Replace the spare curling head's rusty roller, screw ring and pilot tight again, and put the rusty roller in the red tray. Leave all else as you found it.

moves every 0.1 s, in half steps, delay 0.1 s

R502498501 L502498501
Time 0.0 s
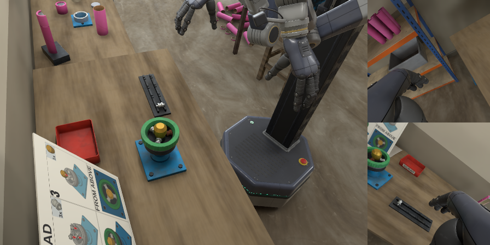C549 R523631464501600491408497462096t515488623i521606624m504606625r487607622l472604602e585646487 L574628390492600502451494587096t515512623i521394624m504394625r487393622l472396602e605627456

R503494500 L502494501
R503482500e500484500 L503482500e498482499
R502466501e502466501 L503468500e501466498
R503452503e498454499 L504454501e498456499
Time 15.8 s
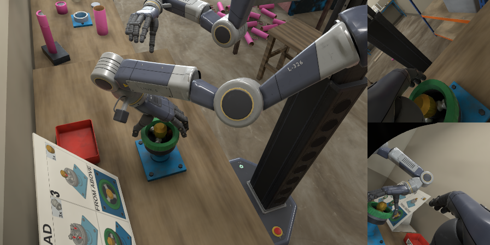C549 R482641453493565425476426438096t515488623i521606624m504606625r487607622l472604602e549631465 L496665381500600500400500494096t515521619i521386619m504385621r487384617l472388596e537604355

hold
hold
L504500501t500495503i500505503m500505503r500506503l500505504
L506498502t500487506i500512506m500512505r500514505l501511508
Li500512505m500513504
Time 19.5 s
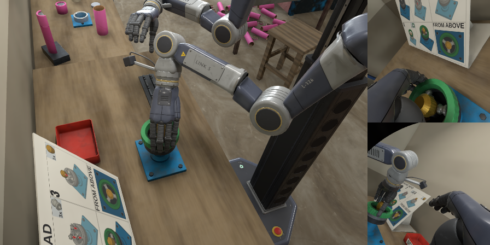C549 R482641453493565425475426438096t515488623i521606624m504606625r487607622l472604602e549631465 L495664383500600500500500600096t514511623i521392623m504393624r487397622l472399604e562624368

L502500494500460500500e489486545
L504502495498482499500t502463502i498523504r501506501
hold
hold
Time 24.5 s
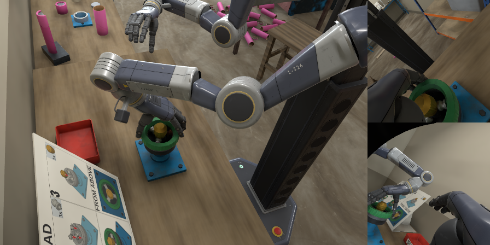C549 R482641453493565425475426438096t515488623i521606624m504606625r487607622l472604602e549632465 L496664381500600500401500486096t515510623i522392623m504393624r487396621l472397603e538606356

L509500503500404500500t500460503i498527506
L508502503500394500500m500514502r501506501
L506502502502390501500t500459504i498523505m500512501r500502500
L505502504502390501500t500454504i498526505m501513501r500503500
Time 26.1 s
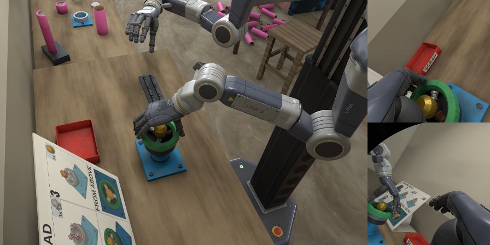C549 R482641453493565425476426438096t515488623i521606624m504606625r487607622l472604602e549631465 L496664384501600500600499496096t514513623i522394624m504395625r487398622l472401605e594633358

L499504497500398500500
L499504497498394499500
L499504496498392499500
L499504496498390499500
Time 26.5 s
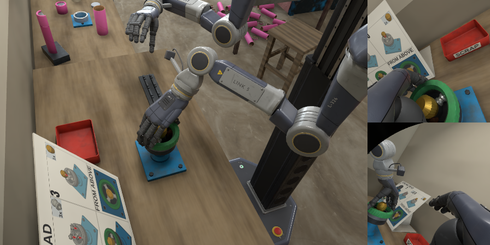C549 R482641453493565425476426438096t515488623i521606624m504606625r487607622l472604602e549631465 L495664384500600501576499565096t515513623i521394624m504395625r487398622l472401605e582632361

L502504494500390500500
L502504494500396500500
L503504497499414497500
L503502497501436498500
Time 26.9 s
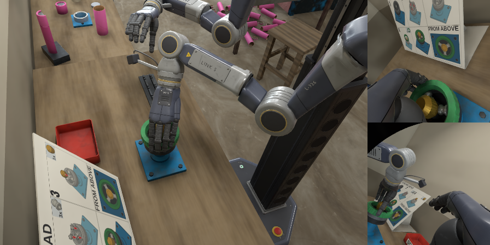C549 R482641453493565425476426438096t515488623i521606624m504606625r487607622l472604602e549632465 L495664383499600501506500600096t515513623i521394624m504395625r487398622l472401605e564625371

L503502497500464500500e483482526
hold
L504504499
hold
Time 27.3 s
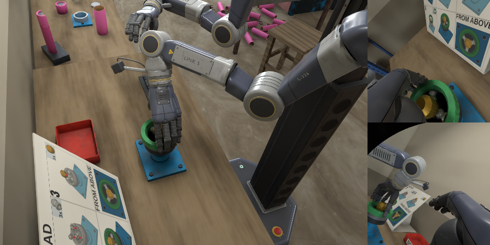C549 R482641453493565425476426438096t515488623i521606624m504606625r487607622l472604602e549631465 L495664382499600500476500597096t515513623i521393624m504394625r487398622l472401605e559621377

Lt500467505i498518505m501510501r501503500
Lt500491503i499505502m500503501r500501500
Lt500501500i500499500m500499500r500499500l500499499
Lt500502499i500498499m500498499r500497500l500497498
Lt500503498i500494497m500496498r500496500l500496498
L502502501501502498500t499504498i500496497m500495497r500494499l500494497
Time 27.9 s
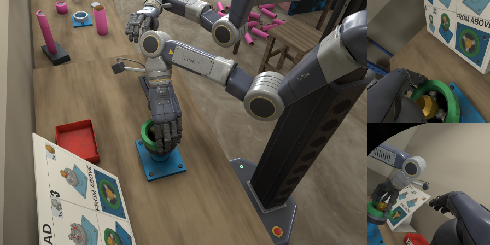C549 R482641453493565425476426438096t515488623i521606624m504606625r487607622l472604602e549631465 L495664382499600500476500597096t516515622i521391623m504393625r487397622l472401605e559621377

L502500501500508500500t499503497i500495496r500492497l500494497
L502500501500526500500t499502499i500495496l500495496
L504500501502548501500t502500499i500498497l500496497
L504500499502574501500t501500500i500501500r501498499l500497498
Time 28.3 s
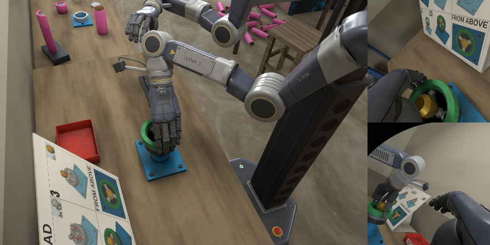C549 R482641453493565425476426438096t515488623i521606624m504606625r487607622l472604602e549631465 L495664383500600500485500599096t515519619i521387620m503388622r487389619l472393601e560622376

L504500499500596500500t502500500
L504498501499606502500
L505498504499608502500t499500500
L507500504500608500500t498500500l500499499
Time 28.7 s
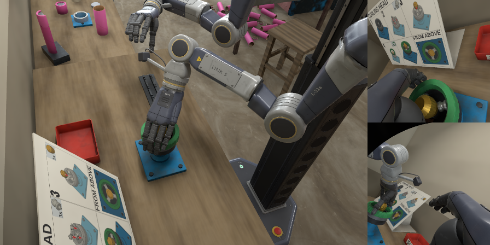C549 R482641453493565425476426438096t515488623i521606624m504606625r487607622l472604602e549631465 L495664383500600500550499587096t517519620i521388620m504388622r488387619l472391599e574629366

L506500502500606500500
L504498499501600503500
L505498497501594503500
L505500497501592503500
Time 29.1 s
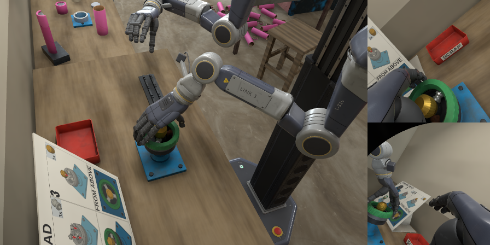C549 R482641453493565425476426438096t515488623i521606624m504606625r487607622l472604602e549631465 L496664384501600500597499526096t515519620i521388620m504388622r488387619l472392600e591632359

L505500497501590503500
L503500497500590500500
L503500497500594500500
L504500495500598500500
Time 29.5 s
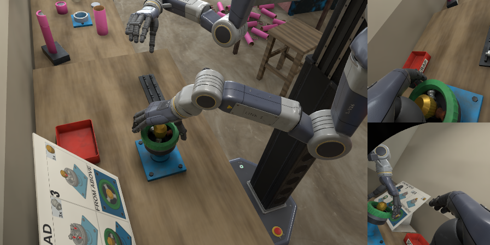C549 R482641453493565425476426438096t515488623i521606624m504606625r487607622l472604602e549631465 L497664384500600500591500458096t515519620i521388620m504388622r488387619l472392600e593633359

L504498495502602501500
L504498495503606499500
L504498495501608498500
L502498494500608500500
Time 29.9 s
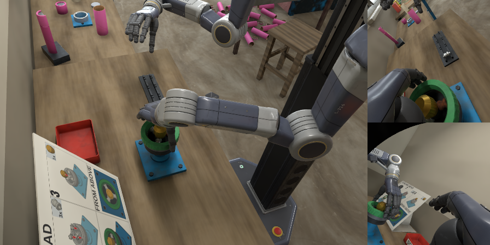C549 R482641453493565425476426438096t515488623i521606624m504606625r487607622l472604602e549631465 L497664383500600500537500407096t515519620i521388620m504388622r488387619l472392600e578630356

L502498494500608500500
L502498494498608499500
L501498496498608499500
L501498496501608498500
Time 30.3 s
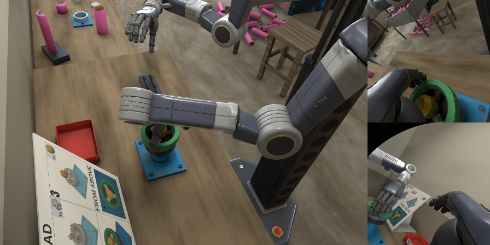C549 R482641453493565425476426438096t515488623i521606624m504606625r487607622l472604602e549631465 L497664382499600500458500409096t515519620i521388620m504388622r488387619l472392600e557621352

L499498496501608498500
L499498497500600500500
L499498497499582502500
L501498498500560500500e473472512
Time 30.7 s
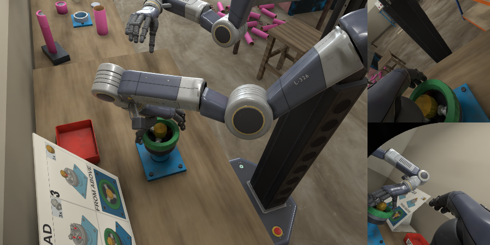C549 R482641453493565425476426438096t515488623i521606624m504606625r487607622l472604602e549631465 L496664382500600500406500467096t515519620i521388620m504388622r488387619l472392600e541609355

L503498499500530500500
hold
hold
L503500499500500500500
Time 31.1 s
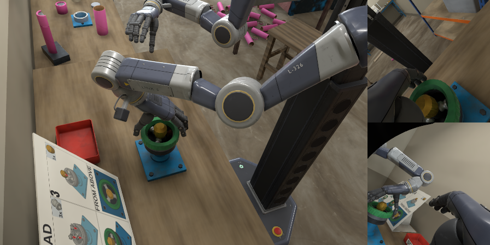C549 R482641453493565425476426438096t515488623i521606624m504606625r487607622l472604602e549632465 L496664382500600500400500494096t515519620i521388620m504388622r488387619l472392600e538606356

L503500499
hold
Lt500494503i500504503m500506503r500507503l500507504
Lt500488505i500510505m500512503r500513503
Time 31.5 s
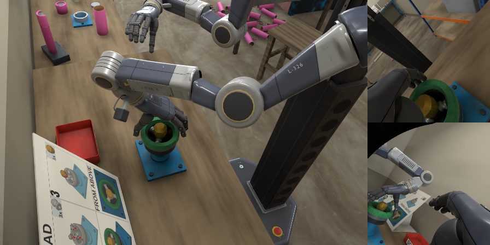C549 R482641453493565425476426438096t515488623i521606624m504606625r487607622l472604602e549632465 L496664382500600500400500494096t515519620i521388620m504388622r488387619l472392600e538606356

Li500511504
Lt500494502i500503501m501500500r500503501l499498499
Lt500478504i499508502m501503500r500498500
L503500499500498500500t501462503i499515503m501507500
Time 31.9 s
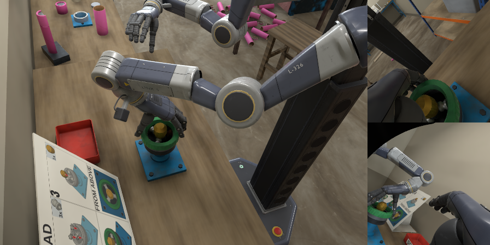C549 R482641453493565425476426438096t515488623i521606624m504606625r487607622l472604602e549632465 L496664382500600500400500494096t515515622i521393623m504394625r488398621l473402606e538606356

L503498499500492500500t501458502i499520504m500511501r500503501
L506498500502472501500t501459502i499523505m500517502r500506501l500499500
L508498501503448499500t501458503i499526506m500518502r500507502l500502501
L510500501501422498500t500459503
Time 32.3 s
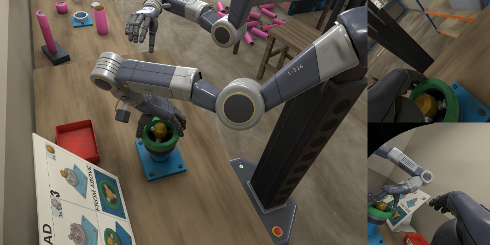C549 R481641453493565425475426438096t515488623i521606624m504606625r487607622l472604602e549632465 L496664381499600500401499484096t516510623i522392623m504392624r488396622l472399604e539607355

L510500501500402500500r500505501
L508502503500394500500t500455503i498524505m500515501r500503500
L505502504503392499500
L505502504503392499500t500453503r501503500
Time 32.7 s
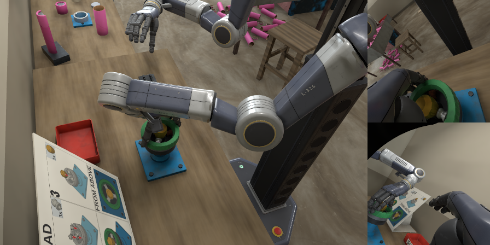C549 R482641453493565425476426438096t515488623i521606624m504606625r487607622l472604602e549632465 L497664382499600499433499426096t516513623i522394624m503395625r487398622l472401605e550617350

L505502504502390501500
L503502505500390500500
L503502505502392501500
L501502504502392501500
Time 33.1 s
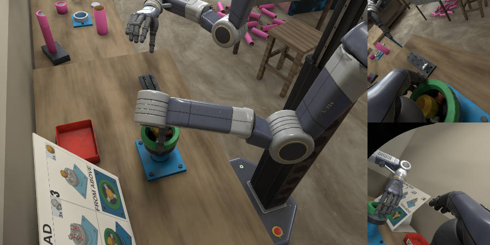C549 R482641453493565425476426438096t515488623i521606624m504606625r487607622l472604602e549632465 L497664383500600499508499400096t515513623i521393624m503394625r487398622l472401605e569628352

L501502504502394501500
L499502504502398501500
L499502504499400502500i499525505m501515501r501505501
L499502502499404502500
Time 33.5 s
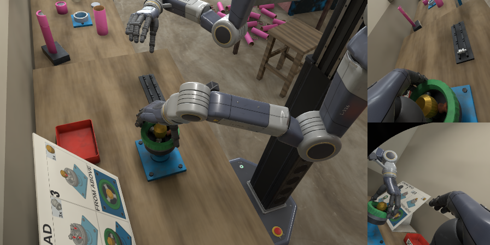C549 R482641453493565425476426438096t515488623i521606624m504606625r487607622l472604602e549632465 L497664383501600500576499435096t515513623i521393624m503394625r487398622l472401605e588633357

L497502501499410502500
L497502501499410502500
L498502499499408502500
L498502499500404500500
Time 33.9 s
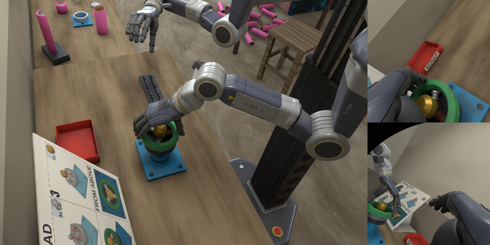C549 R482641453493565425476426438096t515488623i521606624m504606625r487607622l472604602e549632465 L496664384501600500600499500096t515512623i522393624m504394625r488398622l472401605e593633358

L498502499500398500500
L499502497498394499500
L497502495498392499500
L499502496498390499500
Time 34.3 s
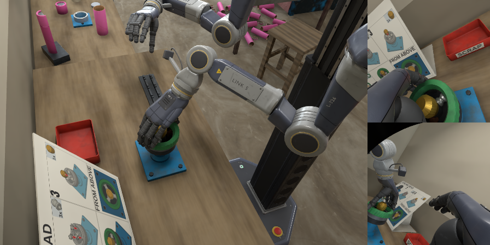C549 R482641453493565425476426438096t515488623i521606624m504606625r487607622l472604602e549632465 L495664384500600501573499568096t515512623i522393624m504394625r488398622l472401605e581631361

L500502494498392499500
L502502494499402497500
L502502494501424498500t503454503i498524505
L501500496501444498500e468472540
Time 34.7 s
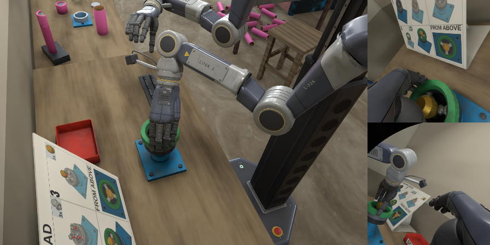C549 R482641453493565425476426438096t515488623i521606624m504606625r487607622l472604602e549632465 L495664383499600500504500600096t514513623i522393624m504394625r488398622l472401605e563625371

L503502497498466499500
hold
hold
L503502499t502461504i498521505m501513501r501504501
